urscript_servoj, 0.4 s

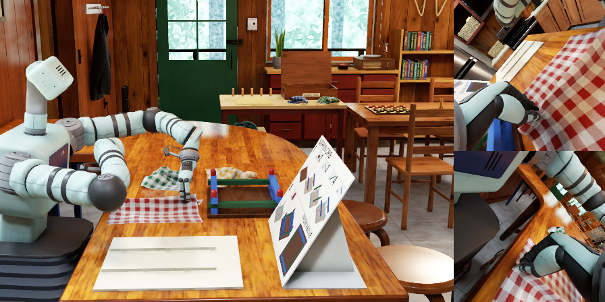R joints 85 49 -61 139 103 -71 38, 293 8 1042, 0 0 -100, -3 100 0, 0, tips 12 32 105, 18 40 105, 3 40 105. L joints 94 50 -74 94 131 -65 -12, 513 21 1041, 0 0 -100, -3 100 0, 0, tips 12 -32 105, 18 -42 105, 3 -40 105. Torso joints 258. Base. Camera 695 -1695 1626, -3 97 -24, 100 3 0
servoj([1.4852, 0.8525, -1.0695, 2.4290, 1.8020, -1.2424, 0.6672]) # right
rq_move(255) # right
set_thumb([0.012, 0.032, 0.105]) # right
set_index([0.018, 0.040, 0.105]) # right
set_middle([0.003, 0.040, 0.105]) # right
servoj([1.6357, 0.8733, -1.2961, 1.6388, 2.2885, -1.1418, -0.2166]) # left
rq_move(255) # left
set_thumb([0.012, -0.032, 0.105]) # left
set_index([0.018, -0.042, 0.105]) # left
set_middle([0.003, -0.040, 0.105]) # left
set_torso([0.258])
set_base([0.000, 0.000, 0.0000])

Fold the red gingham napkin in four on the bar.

servoj([1.6151, 0.8677, -1.0150, 2.3888, 1.9666, -1.2505, 0.6718]) # right
set_thumb([0.016, 0.063, 0.089]) # right
set_index([0.015, 0.022, 0.095]) # right
set_middle([0.005, 0.033, 0.100]) # right
servoj([1.7027, 0.8975, -1.2573, 1.6094, 2.3868, -1.2411, -0.1873]) # left
set_thumb([0.017, -0.064, 0.089]) # left
set_index([0.015, -0.021, 0.095]) # left
set_middle([0.004, -0.031, 0.100]) # left
set_base([0.000, 0.000, 0.0002])
